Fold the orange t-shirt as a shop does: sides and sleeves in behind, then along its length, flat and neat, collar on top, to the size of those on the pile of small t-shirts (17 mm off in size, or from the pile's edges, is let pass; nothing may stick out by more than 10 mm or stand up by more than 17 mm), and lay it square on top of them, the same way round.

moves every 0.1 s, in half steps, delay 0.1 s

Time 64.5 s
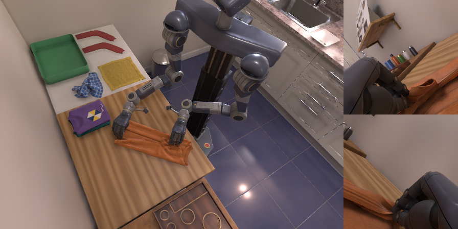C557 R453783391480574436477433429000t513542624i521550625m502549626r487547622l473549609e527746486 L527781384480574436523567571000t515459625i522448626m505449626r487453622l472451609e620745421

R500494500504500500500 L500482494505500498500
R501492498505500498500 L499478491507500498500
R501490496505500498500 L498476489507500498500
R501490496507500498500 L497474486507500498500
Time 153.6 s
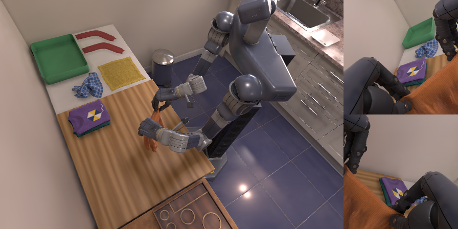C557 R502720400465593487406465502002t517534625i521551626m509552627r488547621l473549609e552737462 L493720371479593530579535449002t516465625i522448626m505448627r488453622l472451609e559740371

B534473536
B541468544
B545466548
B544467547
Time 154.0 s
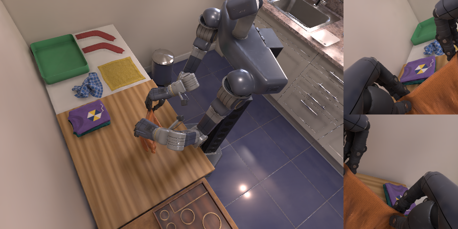C557 R492720400467593483406465493002t517534625i521551626m509552627r488547621l473549609e537737466 L486720370476593528583534457002t515465625i522448626m505448627r488453622l472451609e552740376

B538471542
B529478533
B519486521
B508494508
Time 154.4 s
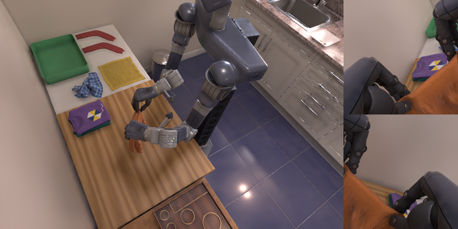C557 R478721397470593479408466480002t517534625i521551626m509552627r488547621l473549609e516737469 L476721367473593525588534468002t515465625i522448626m505448627r488452622l472451609e542740381

hold
Rt502535484
hold
hold
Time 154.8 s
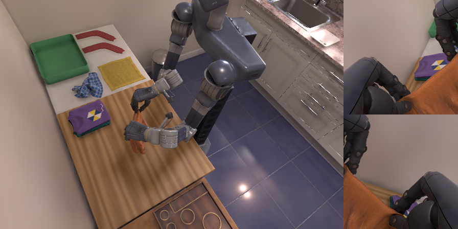C557 R479720396470593479409465479002t517534625i521551626m509552627r488547621l473549609e514737469 L477720366472593524589535469002t515465625i522448626m505448627r488452622l472451609e541740381

hold
hold
hold
hold
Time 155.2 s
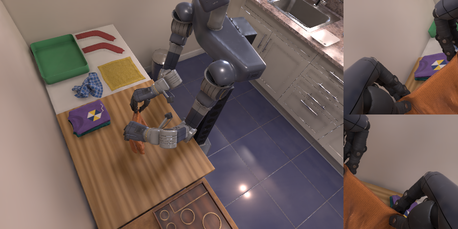C557 R477721397470593479408466479002t517534625i521551626m509552627r488547621l473549609e513737469 L476720366473593524589534469002t515465625i522448626m505448627r488452622l472451609e541740381

hold
hold
hold
hold
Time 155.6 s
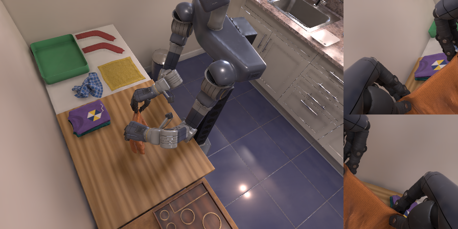C557 R478721396470593479408466479002t517534625i521551626m509552627r488547621l473549609e513737469 L476720366472593524589534469002t515465625i522448626m505448627r488452622l472451609e541740381

hold
hold
hold
hold
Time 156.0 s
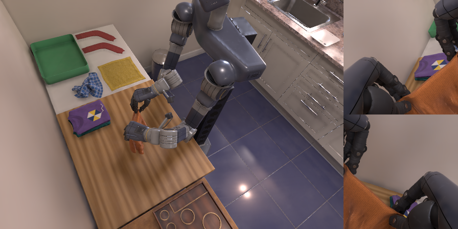C557 R478721397470593479408466479002t517534625i521551626m509552627r488547621l473549609e513737469 L476720366472593524589534469002t515465625i522448626m505448627r488452622l472451609e541740381

hold
hold
hold
hold
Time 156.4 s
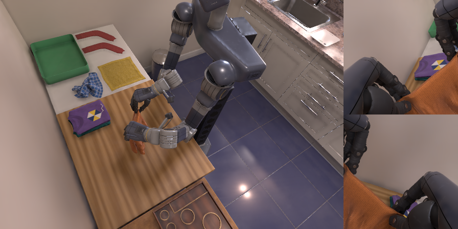C557 R478721397470593479408466479002t517534625i521551626m509552627r488547621l473549609e513737469 L476720366472593524589534469002t515465625i522448626m505448627r488452622l472451609e541740381

hold
hold
hold
hold
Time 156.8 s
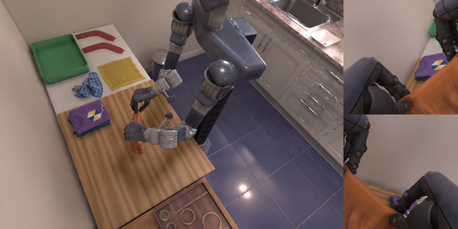C557 R478721397470593479408466479002t517534625i521551626m509552627r488547621l473549609e513737469 L476720366472593524589534469002t515465625i522448626m505448627r488452622l472451609e541740381

hold
hold
hold
hold
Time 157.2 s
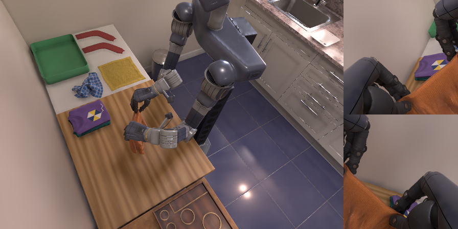C557 R478721397470593479408466479002t517534625i521551626m509552627r488547621l473549609e513737469 L476720366472593524589534469002t515465625i522448626m505448627r488452622l472451609e541740381

R491498507499498502500 L495498507501496503500
R482498513499496504500 L488496510501492503500
R477498517497494503500 L484496513501490503500
R472496517497494503500 L483498517502488505500
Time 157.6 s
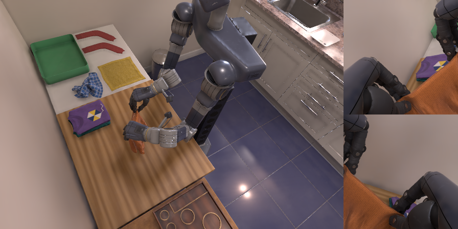C557 R475721398469592478409464477002t517534625i521551626m509552627r488547621l473549609e513739472 L474720367470592524589536473002t515465625i522448626m505448627r488452622l472451609e541741383

R468496518496494505500 L481498516502486505500
R465496519496494505500 L479496516502484505500
R464496521496492505500 L478494517502484505500
R462496522495492507500 L475496521503484508500t504465484
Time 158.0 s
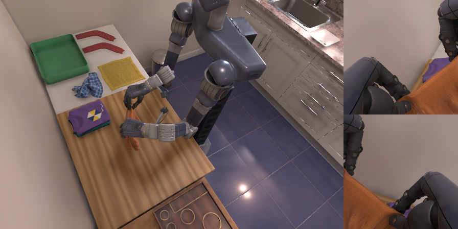C557 R467720401467591474412461474002t517534625i521551626m509552627r488547621l473549609e512741477 L469720370464591522590539484002t515465625i522448626m505448627r488452622l472451609e544743387

R460496521495492507500 L475496521503482508500
R458496520495492507500 L475496521502482507500
R458496520495492507500 L475496521502482507500
R460496521496492505500 L475496521502482507500
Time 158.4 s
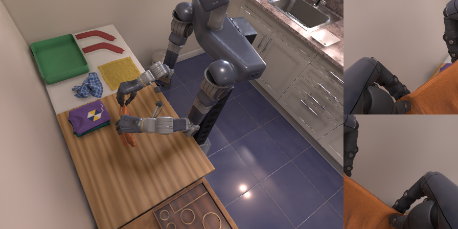C557 R457719405465588469416456470002t518535625i522551626m509552627r488547621l473549609e513742483 L463719374457588519590544497001t515464625i522448626m505447627r488452622l472451609e547744392

R461496519496490505500 L475496521502482507500
R461496519495490507500 L475496521502484507500
R462496520495492507500 L478496519500484506500m500513493
R465496519496494505500 L478496519500484506500
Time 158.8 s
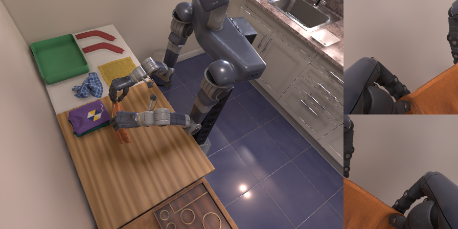C557 R448718409464586464420451465002t518535625i522551626m509552627r488547621l473549609e513743487 L456718378451586514587548509001t514464625i522448626m505447627r487452622l472451609e549745395

R468498516496494505500 L480498518502486507500m499513493
R472498513496494505500 L484498515500488506500
R474496512497494503500 L484498513500488504500
R479496511497496503500 L487496512500490504500
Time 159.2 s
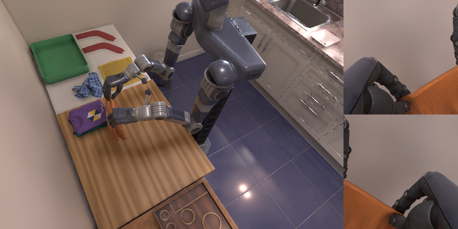C557 R442718412463584460423448463002t518535625i522552626m509552627r488547621l473549609e513744489 L452718381446584510584552517001t514464625i522448626m506447627r487452622l472451609e551746397

R489498507
hold
hold
R504498501500498500500
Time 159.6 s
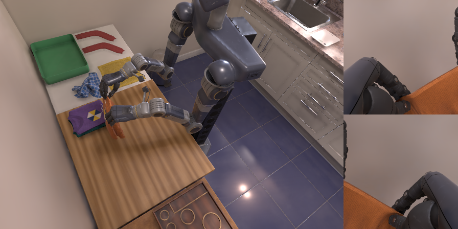C557 R438718413463583458424447463002t518535625i522552626m509552627r488547621l473549609e512744489 L450718383445583507582553521001t514464625i522448626m505447627r487452622l472451609e551746398

hold
R501498503500500500500
hold
hold
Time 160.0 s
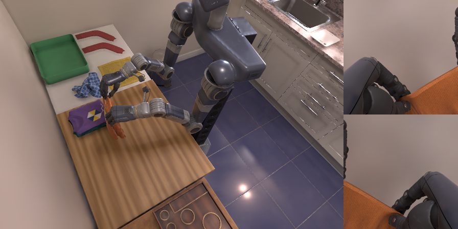C557 R438718413463583458424447462002t518535625i522552626m509552627r488547621l473549609e512744489 L450718382445583507582553521001t514464625i522448626m505447627r487452622l472451609e551746398

R502500501
hold
hold
hold
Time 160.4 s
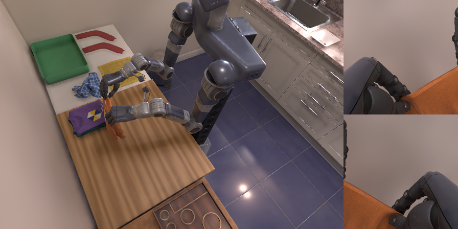C557 R438718413463583458424447462002t518535625i522552626m509552627r488547621l473549609e512744489 L450718382445583507582553521001t514464625i522448626m505447627r487452622l472451609e551746398

hold
hold
hold
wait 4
R486498508500498500500 L488498508500498500500
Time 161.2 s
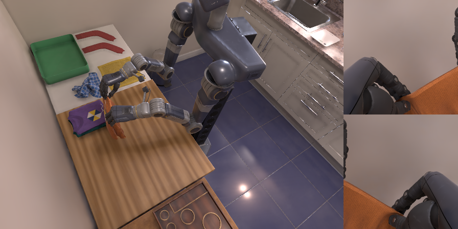C557 R438718413463583458424447462002t518535625i522552626m509552627r488547621l473549609e512744489 L450718382445583507582553521001t514464625i522448626m505447627r487452622l472451609e551746397

R471498515499496502500 L473498515499496502500
R458498520499496502500 L465500519497496501500
R454498521499496502500 L460500521498496499500
R449498521499494502500 L455498522500496500500
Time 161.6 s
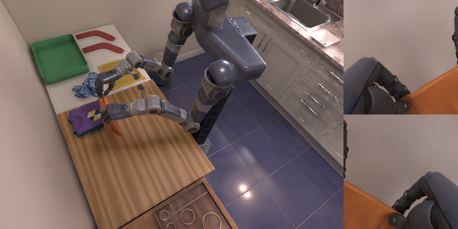C557 R430718416464583457426446460002t518535625i522552626m509552627r488547621l473549609e509743489 L442718386444583505581553523001t514464625i522448626m505447627r487452622l472451609e546745397

R445498520499494502500 L453498523499494502500
R442498519499494502500 L449498521499494502500
R439498520499494502500 L445498522499494502500
R435498518499494502500 L443498521499494502500
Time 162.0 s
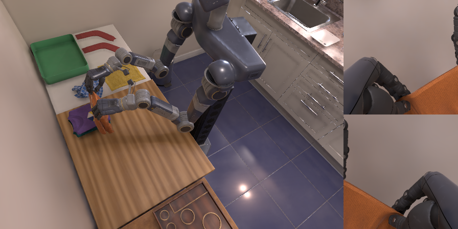C557 R418718419465582455428446457002t518535625i522552626m509552627r488547621l473549609e504741489 L432718390444583503580554526001t514464625i522448626m505447627r487452622l472451609e540743397

R433498518499494502500 L442498519499494502500
R432498515499494502500 L440498516499494504500
R433498513499494502500 L439498515
R434498511499494502500 L439498513497496501500
